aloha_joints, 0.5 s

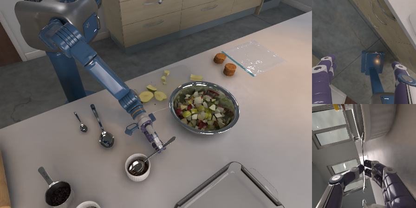R joints 126 35 79 -157 -45 -23, 728 -621 62, 71 -67 -20, -1 27 -96, 0, tips 0 -7 144, 12 6 146, -12 6 146. L joints 161 0 73 0 -87 90, 547 225 263, 0 0 -100, 0 -100 0, 126, tips 0 75 145, 12 -74 147, -12 -74 147. Torso joints 648. Camera 793 -1002 736, -14 65 -75, 97 23 1
[2.814, 0.000, 1.271, 0.000, -1.527, 1.571, 1.00, 0.000, 0.075, 0.145, 0.012, -0.074, 0.147, -0.012, -0.074, 0.147, 2.200, 0.613, 1.374, -2.733, -0.782, -0.398, 0.00, 0.000, -0.007, 0.144, 0.012, 0.006, 0.146, -0.012, 0.006, 0.146, 0.648]

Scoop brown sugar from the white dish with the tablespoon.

[2.814, 0.000, 1.271, 0.000, -1.527, 1.571, 1.00, 0.000, 0.075, 0.145, 0.012, -0.074, 0.147, -0.012, -0.074, 0.147, 2.200, 0.613, 1.373, -2.732, -0.782, -0.399, 0.00, 0.000, 0.022, 0.125, 0.012, -0.019, 0.131, -0.012, -0.019, 0.131, 0.648]
